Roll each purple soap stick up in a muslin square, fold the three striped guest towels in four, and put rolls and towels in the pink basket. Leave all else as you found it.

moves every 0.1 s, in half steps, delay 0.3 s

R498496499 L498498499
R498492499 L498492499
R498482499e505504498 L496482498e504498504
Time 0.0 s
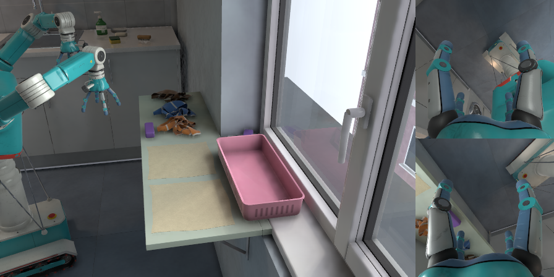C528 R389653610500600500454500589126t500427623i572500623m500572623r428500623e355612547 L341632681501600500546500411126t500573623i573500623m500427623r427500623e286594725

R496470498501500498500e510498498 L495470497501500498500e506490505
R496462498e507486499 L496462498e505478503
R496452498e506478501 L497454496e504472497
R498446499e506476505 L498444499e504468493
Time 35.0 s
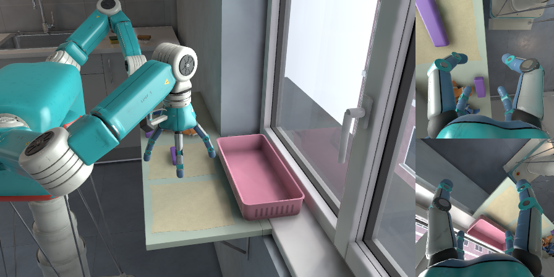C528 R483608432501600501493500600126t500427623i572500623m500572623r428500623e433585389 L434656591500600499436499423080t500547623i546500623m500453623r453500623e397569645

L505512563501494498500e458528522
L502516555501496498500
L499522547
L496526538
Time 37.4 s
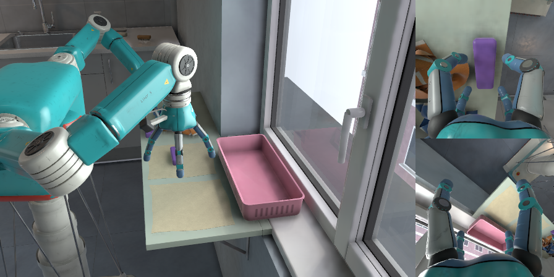C528 R483608432501600500493500600126t500427623i572500623m500572623r428500623e433585389 L434682628500600500442500419080t500547623i546500623m500453623r453500623e384585655

L498506499e501510503
L500500500
hold
hold
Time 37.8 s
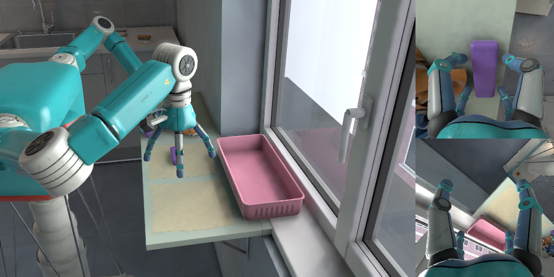C528 R483608432501600500493500600126t500427623i572500623m500572623r428500623e433585389 L434687628500600500442500419080t500547623i546500623m500453623r453500623e386587656

Lt500496500i496500500m500504500r504500500
Lt500495500i495500500m500505500r505500500
Lt500495500i495500500r505500500
Lt500495500i495500500m500505500r505500500
Lt500495500i495500500m500505500r505500500
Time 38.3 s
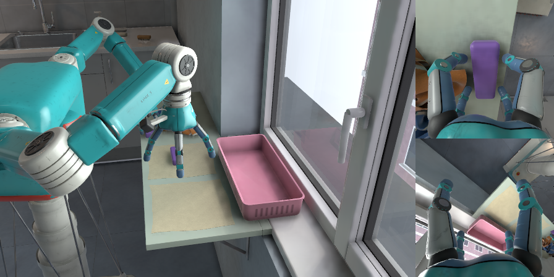C528 R483608432501600500493500600126t500427623i572500623m500572623r428500623e433585389 L434687628500600500442500419078t500545623i545500623m500454623r454500623e386587656

Lt500495500i495500500m500505500r505500500
Lt500496500i495500500m500505500r505500500
Lt500496500i495500500m500505500r505500500
Lt500496500i495500500m500505500r505500500
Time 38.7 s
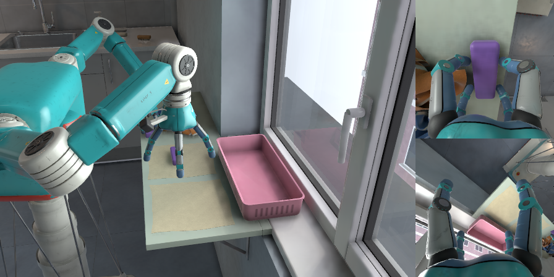C528 R483608432501600500493500600126t500427623i572500623m500572623r428500623e433585389 L434687628500600500442500419062t500537623i538500623m500462623r462500623e386587656

Lt500501500i501500500m500505500r501500500
Lt500497500i495500499m500506499r506500499
Lt500490498i485500496m500515496r516500496
Lt500482495i475500492m500523492r525500492
Lt500482494i475500491m500525490r526500490
Lm500524491
Lr524500491
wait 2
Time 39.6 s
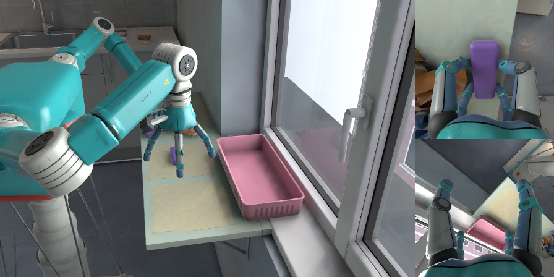C528 R483608432501600500493500600126t500427623i572500623m500572623r428500623e433585389 L434687628500600500442500419054t500534623i534500622m500467623r466500623e386587656

L499484497
L501470498
L502456496
L503448495
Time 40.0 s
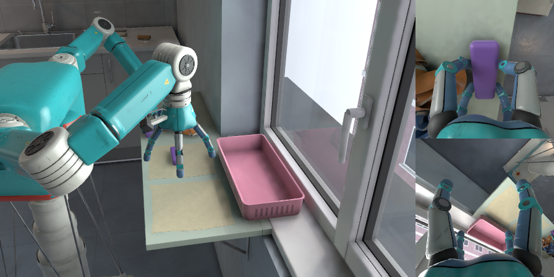C528 R483608432501600500493500600126t500427623i572500623m500572623r428500623e433585389 L434687628500600500442500419054t500534623i534500622m500467623r466500623e385587656

L504444493
L504444491
L505450485
L511458474
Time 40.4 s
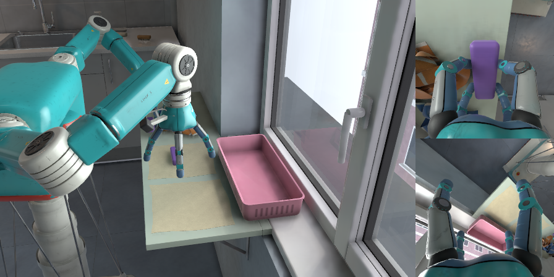C528 R483608432501600500493500600126t500427623i572500623m500572623r428500623e433585389 L435677627500600500442500419054t500534623i534500622m500467623r466500623e380584656

L521472450
L527484428
L530490417e583488472
L530494412
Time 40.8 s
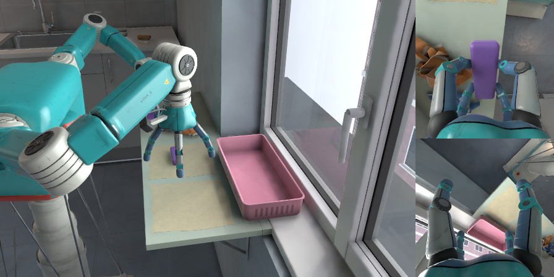C528 R483608432501600500493500600126t500427623i572500623m500572623r428500623e433585389 L437667622501600500442500419054t500534623i534500622m500467623r466500623e383583655

L531494411500500500500
L531494411
L533494411
L533494411500500500500e580492442
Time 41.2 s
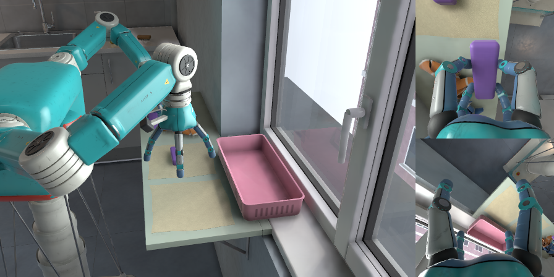C528 R483608432501600500493500600126t500427623i572500623m500572623r428500623e433585389 L445666603500600500442500419054t500534623i534500622m500467623r466500623e401580648

L533494411
L533494411
L531494411
L530494412
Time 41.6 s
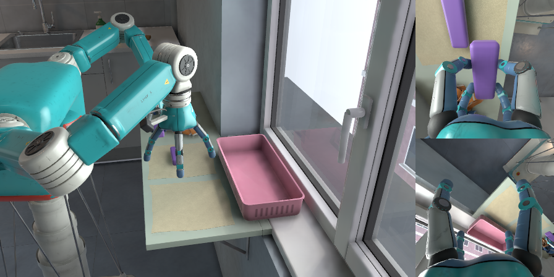C528 R484608432501600500493500600126t500427623i572500623m500572623r428500623e433585389 L452666583500600500442500419054t500534623i534500622m500467623r466500623e419579636

L530496412e554502424
L531498411
L529500410
L529502411
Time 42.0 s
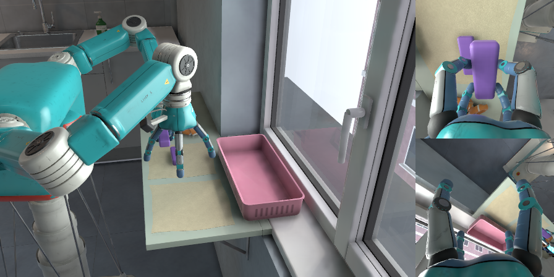C528 R484608432501600500493500600126t500427623i572500623m500572623r428500623e433585389 L460665563500600500442500419054t500534623i534500622m500467623r466500623e433580620

L529504411
L529504410
L529504410501500498500
L528502409e518518406
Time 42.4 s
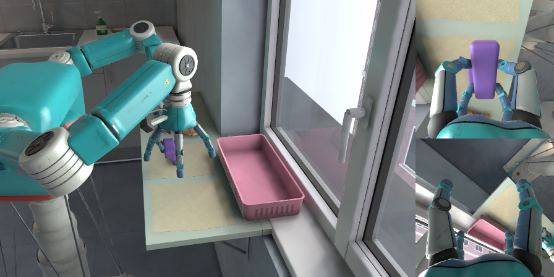C528 R484608432501600500493500600126t500427623i572500623m500572623r428500623e433585389 L467666543500600500442500419054t500534623i534500622m500467623r466500623e442584602

L528502409e512520405
L529502410
L526506417
L522510428
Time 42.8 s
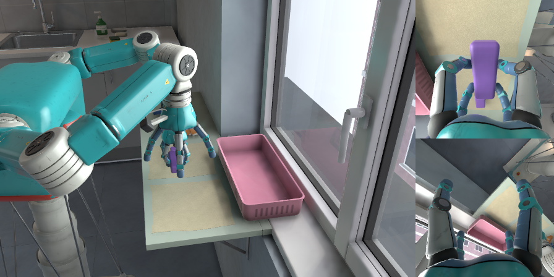C528 R484608432501600500493500600126t500427623i572500623m500572623r428500623e433585389 L473667522500600500442500418054t500534623i534500622m500467623r466500623e446589581

L515520447i477501491r524501491
L508528466i477501491r524501491
L504532479i477501491r524501491
L502534483i477501492r524501491
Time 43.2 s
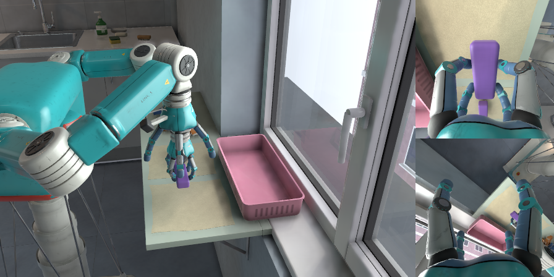C528 R484608432501600500493500600126t500427623i572500623m500572623r428500623e433585389 L479670505500600500442500418054t500534623i534500622m500467623r466500623e445597564

L502526487i477501492r524501491
L500516491i477501492r524501491
L498506495i477501492r524501491
Li477501492r524501491
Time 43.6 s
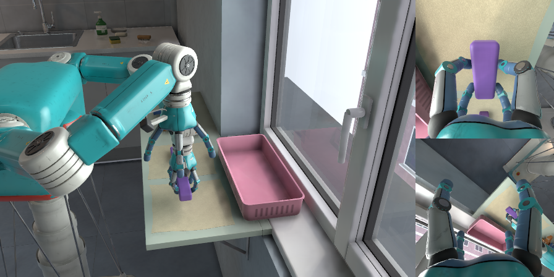C528 R484608432501600500493500600126t500427623i572500623m500572623r428500623e433585389 L480678500500600500442500418054t500534623i533500622m500467623r466500623e444603559

Li477501492r524501491
Li477501492r524501491
Li477502492r524502491
Li477502492r524502491
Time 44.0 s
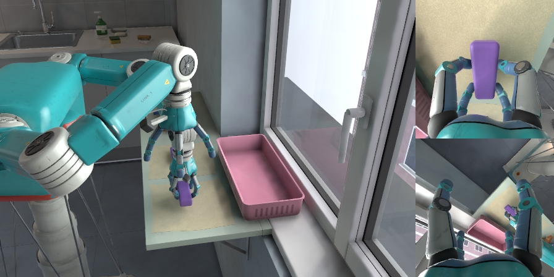C528 R484608432501600500493500600126t500427623i572500623m500572623r428500623e433585389 L480680500500600500442500418054t500534623i533500622m500467623r466500623e444604558

L500498500i477502492r524502491
L500502500i477502492r524502491
L500508500i477502492r524502491
L503514499i477502492r524502491
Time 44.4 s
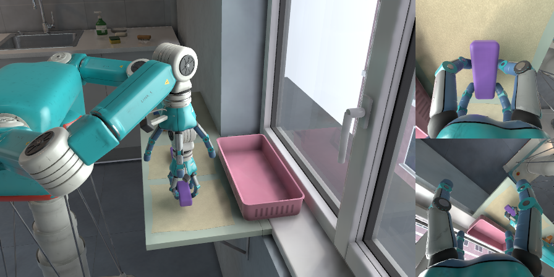C528 R484608432501600500493500600126t500427623i572500623m500572623r428500623e433585389 L480680500500600500442500418054t500534623i533500622m500467623r466500623e444604558

L503516499i477502492r524502491
L501516498i477502492r524502491
L503512499i477502492r524502491
L500510500i477502492r524502491
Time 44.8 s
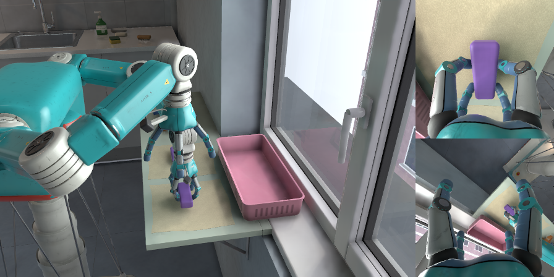C528 R484608432501600500493500600126t500427623i572500623m500572623r428500623e433585389 L481683500500600500442500418054t500534623i533500622m500467623r466500623e443607557

L500504500i477502492r524502491
Li477502492r524502491
Li477502492r524502491
Li477502492r524502491
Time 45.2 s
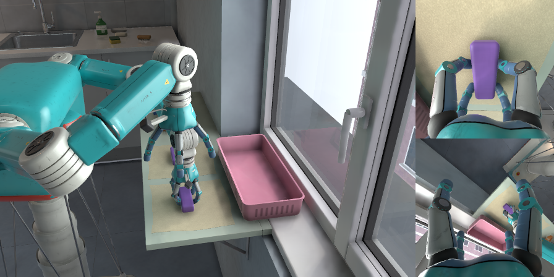C528 R484608432501600500493500600126t500427623i572500623m500572623r428500623e433585389 L481686499500600500442500418054t500534623i533500622m500467623r466500623e443609556

Li477502492r524502491
Li477502492r524502491
L498498499t500487496i482502495m500518494r518502494
Lt500496499i494501499m500506499r507501499
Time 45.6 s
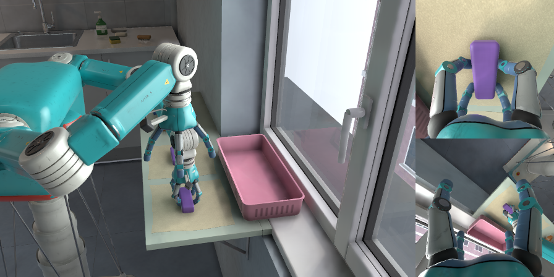C528 R484608432501600500493500600126t500427623i572500623m500572623r428500623e433585389 L482686499500600500442500418054t500534623i533500622m500467623r466500623e443609556

Lt500501500i501500500m500499500r499500500
Lt500502500i502500500m500498500r498500500
Lt500503500i503500500m500497500r497500500
Lt500504500i504500500m500496500r497500500
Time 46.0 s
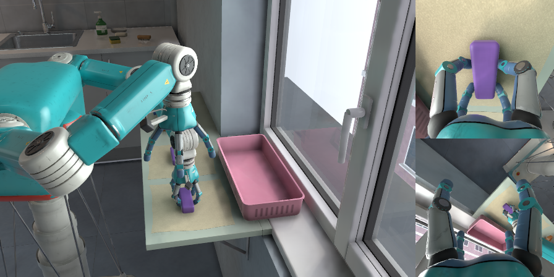C528 R484608432501600500493500600126t500427623i572500623m500572623r428500623e433585389 L482687499500600500442500418055t500535623i534500623m500466623r465500623e443609556

Lt500511500i511500500m500488500r489500500
Lt500511500i511500500
Lt500507500i508500500m500492500r492500500
Li503500500m500497500r497500500
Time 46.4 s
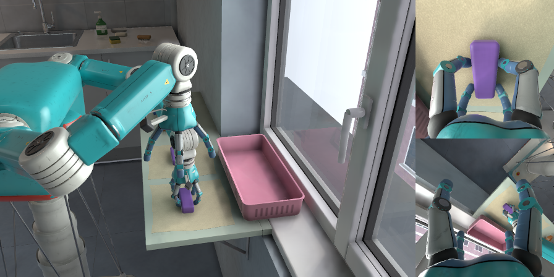C528 R484608432501600500493500600126t500427623i572500623m500572623r428500623e433585389 L482687499500600500442500418063t500538623i538500623m500462623r462500623e443609556

hold
hold
L497486501
L497474501
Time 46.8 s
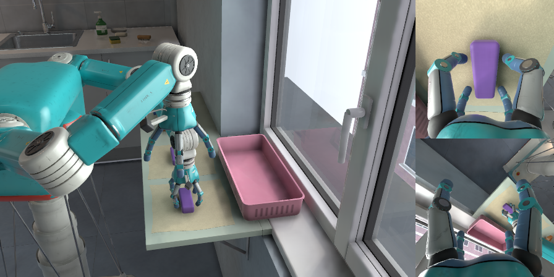C528 R484608432501600500493500600126t500427623i572500623m500572623r428500623e433585389 L482687499500600500442500418081t500547623i547500623m500453623r453500623e443609556

L499464502
L496458503
L490454506500494500500
L480454513500486500500
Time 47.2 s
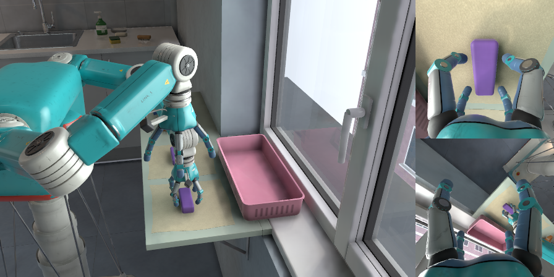C528 R484608432501600500493500600126t500427623i572500623m500572623r428500623e433585389 L481683499500600500442500418081t500547623i547500623m500453623r453500623e443606557

L470450521500476500500
L463452524500468500500
L469462522502472501500
L479474516502482501500
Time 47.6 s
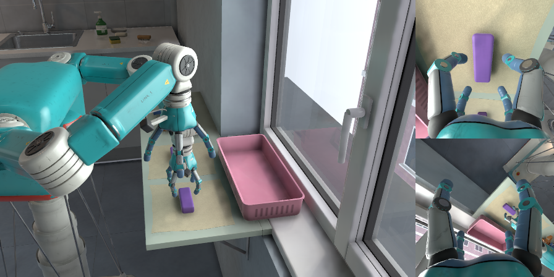C528 R484608432501600500493500600126t500427623i572500623m500572623r428500623e433585389 L479674501500600500448500414081t500547623i547500623m500453623r453500623e445597563

L487484507500490500500
hold
hold
hold
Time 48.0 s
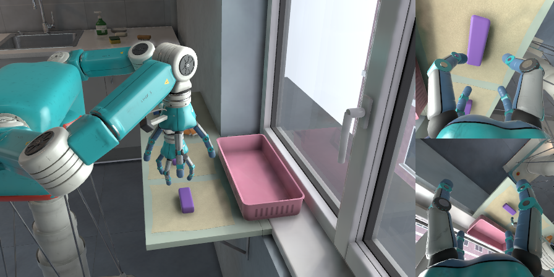C528 R484608432501600500493500600126t500427623i572500623m500572623r428500623e433585389 L473667506501600500465500406081t500547623i547500623m500453623r453500623e445590568

Lt500501501i503500501m500499500r497500500
Lt500507502i513500501m500493501r485500500
Lt500513502i530500497m500483501r472500498
Lt500521500i537500492m500477500r465500493
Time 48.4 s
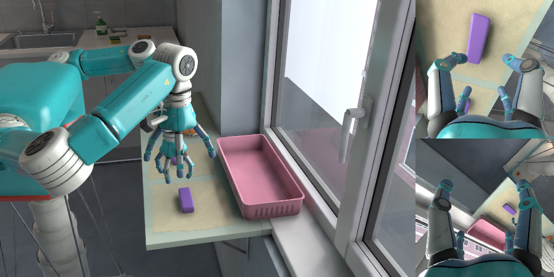C528 R484608432501600500493500600126t500427623i572500623m500572623r428500623e433585389 L473666505501600500465500406081t500547623i547500623m500453623r453500623e445590568

Lt500519499i533500488m500480499r464500486
Lt500513498r478500489
Li511500492r487500491
Li508500494r494500495
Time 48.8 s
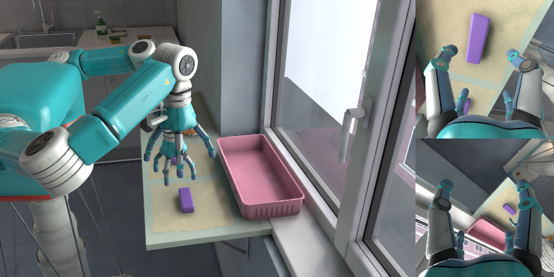C528 R484608432501600500493500600126t500427623i572500623m500572623r428500623e433585389 L473666505501600500465500406116t500564625i578500620m500435625r424500621e445590568

Lr497500497
Ri502500499r498500499
Ri508500496r492500496 Lr498500498
Ri516500491r484500491
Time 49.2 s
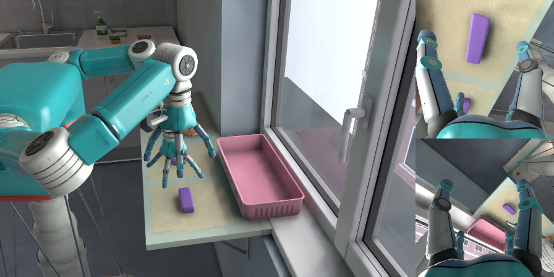C528 R484608432501600500493500600126t500427623i572500623m500572623r428500623e433585389 L473666505501600500465500406126t500573623i594500610m500427623r407500611e445590568

Ri516500491r484500491
Ri514500491r486500491
Ri510500493r490500493
Ri508500494r492500494
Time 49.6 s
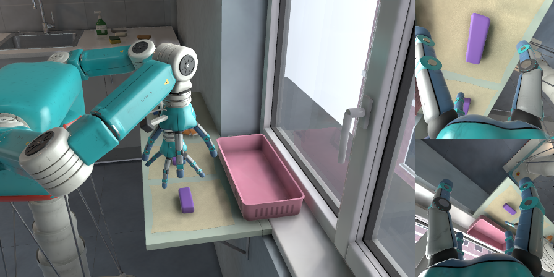C528 R484608432501600500493500600126t500427623i582500619m500572623r418500619e433585389 L473666505501600500465500406126t500573623i596500609m500427623r404500609e445590568

hold
hold
R491514509t500508500m500492500e496500496 L494500504500496500500t500491500m500509500
R486532520500498500500t500512500m500488500e490494493 L488504505500492500500t500487500m500512500
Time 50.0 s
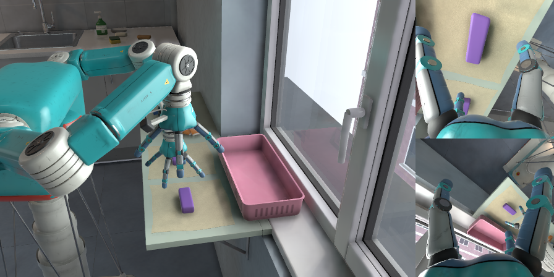C528 R484608432501600500493500600126t500427623i594500611m500572623r406500611e433585389 L473666505501600500465500406126t500573623i596500609m500427623r404500609e445590568

R479548528t500512500m500489500e488494492 L483506507500488500500t500488500e499490506
R476560535500498500500t500509499m500490499e493504492 L479506510500486500500t500491500m500510499
R474566538t500507500m500490500e502514496 L479506512500486500500t500494500m500510500
R474566538500498500500t500505500m500489500 L479508512500486500500t500495500m500511500
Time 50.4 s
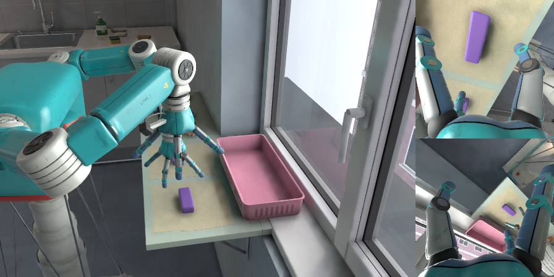C528 R482613435501600500492500600114t500436624i596500608m500563624r404500608e432585388 L471667506500600500469500405113t500563623i596500609m500436624r404500609e445589569

R474566538500496500500t500505500m500488500 L479508512500484500500t500495500m500511500
R474566538t500506500m500489500 L477508511500484500500t500494500m500511500
R474566538502498501500t500507500m500489500 L478508509500486500500t500493500m500511500
R474566538500496500500t500508500m500488500 L479508510502486501500t500492500m500512500
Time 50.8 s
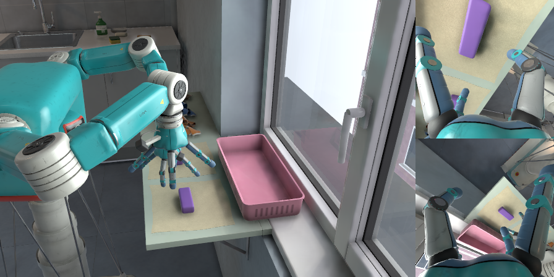C528 R476629444500600500490500600094t500445623i596500608m500552623r404500608e433589388 L467670509500600500480500402094t500555623i596500609m500448624r404500609e445587572

R474566538t500508500m500488500 L479508512502484501500t500492500m500512500
R474566538500498500500t500508500m500488500 L479508512500484500500t500493500m500512500
R474564538502498501500t500509500m500494500 L479508512500486500500t500493500m500507500
R474564538500496500500t500512500m500494500 L478508509500486500500t500488500m500506500
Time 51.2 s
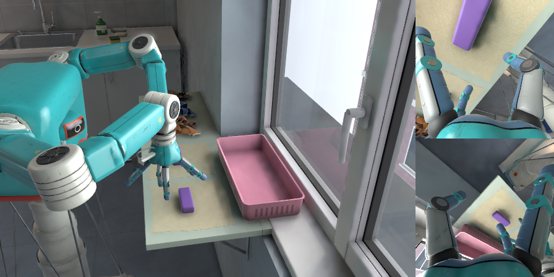C528 R471644452500600500488500599073t500453623i596500608m500539623r404500608e436596390 L463672511500600500491500400073t500547623i596500609m500460624r404500609e445586573

R474566538t500512500 L478508509500484500500t500488500m500504500
R474566538501498498500t500503499m500493498 L479508512500484500500t500496499m500503499
R474566538t500512496i498500502m500479492r502500502 L479508512500486500500t500495498i499500501m500511497r501500501
R476562535500498500500t500504499i499500500m500495499r501500500 L479506510500486500500t500496500i501500500m500501500r499500500
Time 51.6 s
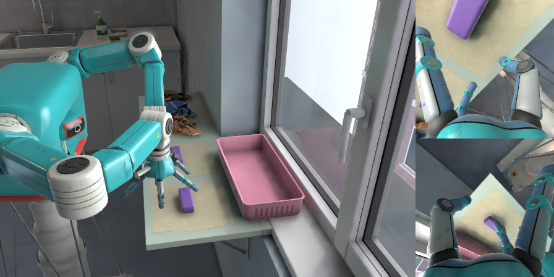C528 R466657460500600500486500599055t500463623i596500608m500531623r404500608e440602393 L459674513500600500502500400057t500539624i596500609m500469624r404500609e445586575

R481548529t500513496i498500502m500486494r502500502 L483504507500488500500t500493499i499500501m500507498r501500501
R488532521500498500500t500498502i501500499m500511504r499500499 L488504505500492500500t500488497i497500503m500514495r504500503
R493516510i503500497m500510503r497500497 Lt500499500i500500499m500499500r500500499
Ri503500497r497500497 Li502500498m500493502r497500497
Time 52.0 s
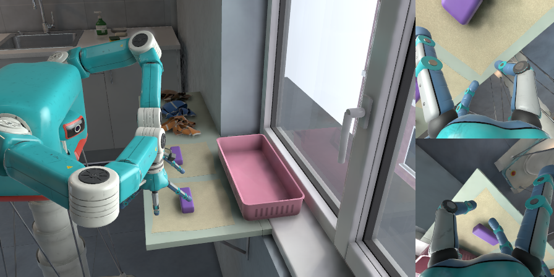C528 R461673469500600500484500599030t500474621i595500609m500517619r405500609e444611399 L454677515500600500513500401041t500530622i596500609m500476622r404500609e445585576

Lr494500495
Ri503500497r497500497 Lt500503501
Lr497500497
Lm500499500
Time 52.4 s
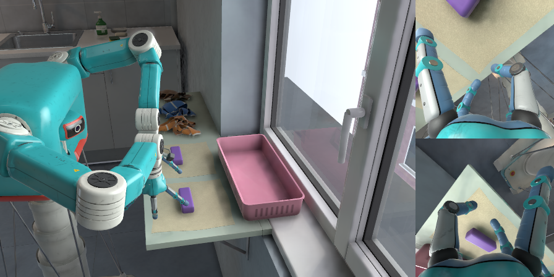C528 R460677471500600500484500599040t500473623i594500610m500526623r406500610e445615401 L453677516500600500517500401036t500526622i595500609m500476622r407500612e445584576

R497496501
R497494501
Lr498500498
R498496499 Lr498500498
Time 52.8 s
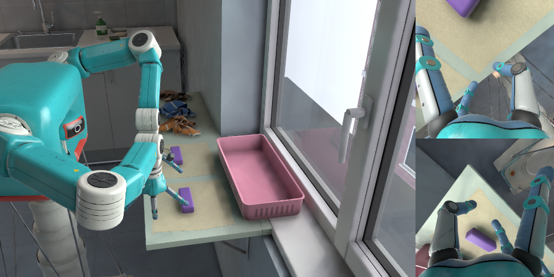C528 R460677471500600500484500599042t500472623i594500610m500527623r406500610e445615401 L453677516500600500517500401042t500528623i597500608m500472623r406500610e445584576

hold
Lr498500498
R497504501 L498502499r498500498
R497512501 L499510497r498500498
R496524503 L500520496r498500498
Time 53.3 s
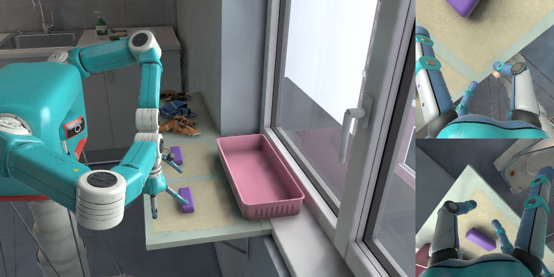C528 R459677471500600500483500599042t500472623i594500610m500527623r406500610e445614401 L453677516500600500517500401042t500528623i597500608m500472623r407500612e445584576

R496534504 L501528494r498500498
R496534504 L499530493r498500498
R496526503 L499524497
R497520501 L498518499
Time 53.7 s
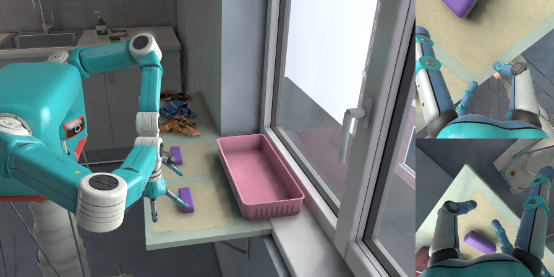C528 R459682472500600500484500599042t500472623i594500610m500527623r406500610e445618402 L453682515500600500517500401042t500528623i597500608m500472623r409500613e445588574

R497516501 L498514499r496500497
R498510499 L498510499
R498506499 L500506500
R500504500 L500504500r497500497
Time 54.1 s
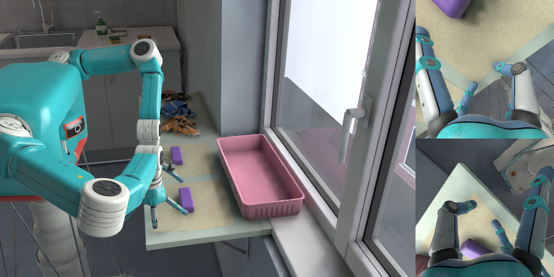C528 R459688472500600500484500599042t500472623i594500610m500527623r406500610e445621403 L453687514500600500517500401042t500528623i597500608m500472623r410500614e446591573

Lr497500497
Lr497500497
Lr498500498
hold
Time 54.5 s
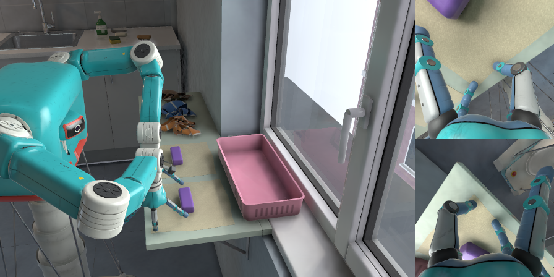C528 R459689472500600500483500599042t500472623i594500610m500527623r406500610e445622403 L453689514500600500517500401042t500528623i597500608m500472623r407500612e446592572

R498500499 L497498501
R498504499 L497500501r498500498
R498506499m500501501 L498502499r498500498
R498506499500500500500 Lm500500501r498500498
hold
Rm500502501
Lr496500497
R498506499t500504500i502500498m500497501r498500498 Lt500496500m500505500r494500494
R496506503 L500502496
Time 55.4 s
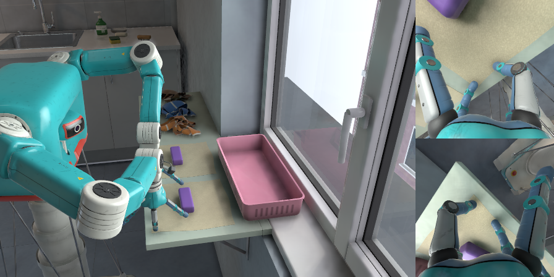C528 R459689473500600500483500599041t500472623i594500610m500527623r406500610e445622403 L453689514500600500517500401042t500528623i597500608m500473623r410500614e446592572

R497506505t500504500 L501502494t500495500
R498506504t500504501m500496501 L500502496t500495500m500504500
R498506504t500504501m500496501 L498502495t500496500m500504500
R498506504t500504501 L498502495t500495500m500504500
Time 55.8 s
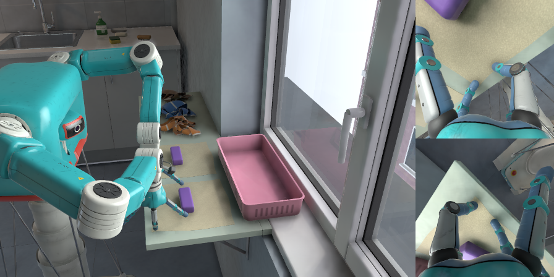C528 R459689473500600500483500599034t500476623i594500611m500524622r406500611e445622403 L453689514500600500517500401035t500525623i597500608m500477623r407500612e446593572

R497506505t500505500m500496500 L500502496t500495500m500504500
R497506505t500505500m500496500 L500502496m500504500
R498506504t500505500m500496500 L500502496t500495500m500504500
R498506504t500504501m500497501 L500502496t500495500m500504500
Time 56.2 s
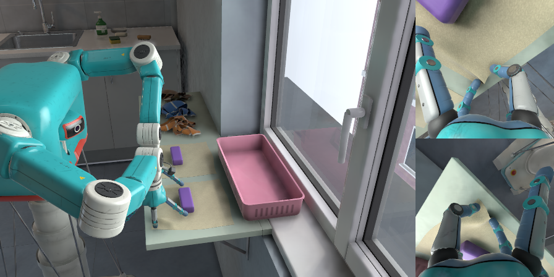C528 R458689474500600500483500599025t500481623i594500611m500519623r406500611e446622404 L454689512500600499517499401026t500520623i597500608m500481623r407500612e446593571

R497506505t500503501m500497501 L500502496m500504500
R497506505t500503501m500497501 L500502496t500495500m500504500
R497506505t500504501m500497501 L500502496t500495500m500504500
R498506504t500504501m500497501 L500502496m500504500
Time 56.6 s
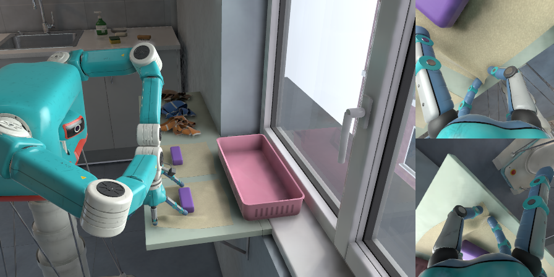C528 R458689475500600500483500599014t500487623i594500611m500515622r406500611e446623405 L454689511500600499517499401017t500515623i597500608m500485623r407500612e446593570

R497506505t500504501m500497501 L500502496t500495500m500504500
R497506505t500498500m500496500 L500502496t500496500m500504500
R498508504m500495500 Lt500495500m500505500
Rm500496500 L499502497t500495500m500503500
